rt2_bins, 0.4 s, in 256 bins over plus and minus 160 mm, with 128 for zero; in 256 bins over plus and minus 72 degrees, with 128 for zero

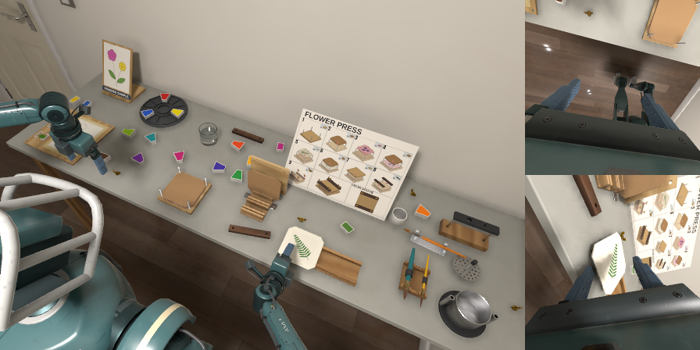R 467 -344 61, 88 0 -47, 47 1 88, 70. L 372 284 289, 0 0 -100, 0 -100 0, 110. Base. Camera 11 -424 1046, 58 23 -78, 43 -90 4

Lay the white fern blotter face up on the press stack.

0 142 128 121 128 128 128 92 128 128 128 128 128 128 0 128 128 128
